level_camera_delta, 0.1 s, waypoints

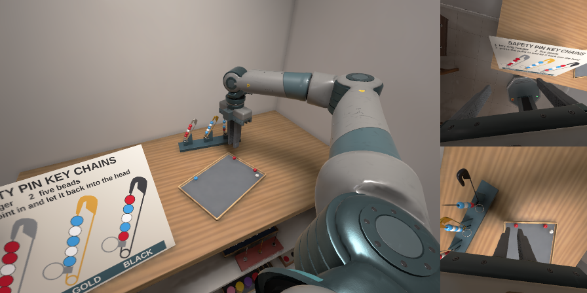R 55 493 679, 0 100 1, 64 0 -77, 21. L -405 230 151, 0 100 0, 67 0 74, 128. Base. Head -48 37. Camera 1402, 0 60 80, 100 0 0

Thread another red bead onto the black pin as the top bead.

R502532491499491500500 L500500500500500500500 B500500500
